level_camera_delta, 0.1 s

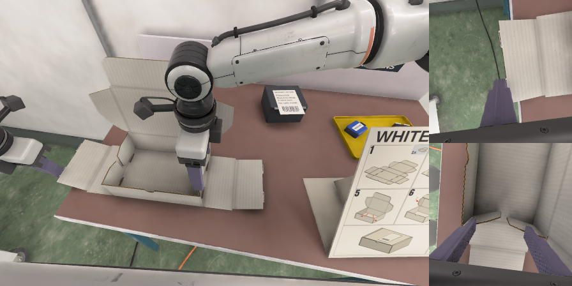R -31 411 235, 0 100 1, 12 -1 99, 90. L -421 466 250, 1 98 18, 99 1 -12, 0. Head 3 53. Camera 494, 0 80 60, 100 0 0

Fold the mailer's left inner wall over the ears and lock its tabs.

R501509501499500500501 L515473499499501498540 E500500
